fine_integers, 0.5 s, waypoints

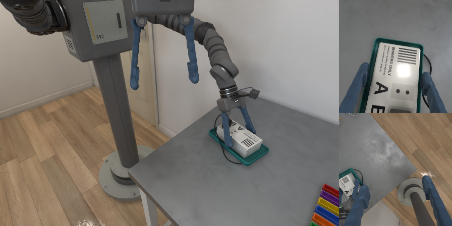R 675 -165 352, 4 -4 -100, -50 -86 1, 110. L 750 134 41, 51 -8 -86, -19 -98 -2, 108. Camera 934 -385 511, -60 54 -59, 68 74 -2
67485,-16529,35244,30070,-8102,714,11007,74964,13431,4100,29828,-2902,8293,10761

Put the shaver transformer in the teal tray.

67484,-16529,35243,30070,-8100,715,11007,71745,13258,13102,29822,-2895,8274,10761
